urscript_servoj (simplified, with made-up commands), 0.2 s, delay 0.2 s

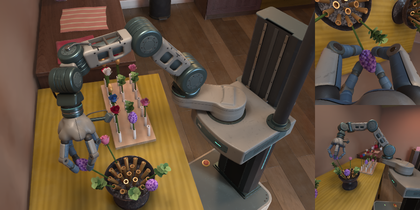R joints 44 -37 33 71 -53 59 23, 650 -6 1042, 14 39 -91, 92 29 27, 41, tips 0 -30 157, 25 0 159, 0 30 157, -25 0 160. Torso joints 592. Base. Camera 771 571 1847, -39 -58 -71, -83 56 0
servoj([0.7724, -0.6497, 0.5700, 1.2388, -0.9291, 1.0380, 0.3999])
rq_move(189)
set_thumb([0.000, -0.030, 0.157])
set_index([0.025, 0.000, 0.159])
set_middle([0.000, 0.030, 0.157])
set_ring([-0.025, 0.000, 0.160])
set_torso([0.592])
set_base([0.000, 0.000, 0.0000])

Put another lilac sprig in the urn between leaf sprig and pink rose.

servoj([0.8179, -0.7172, 0.5627, 1.2599, -0.8747, 1.0225, 0.3586])
set_thumb([0.000, -0.030, 0.158])
set_index([0.021, 0.000, 0.158])
set_ring([-0.022, 0.000, 0.158])
set_base([0.000, 0.000, 0.0001])
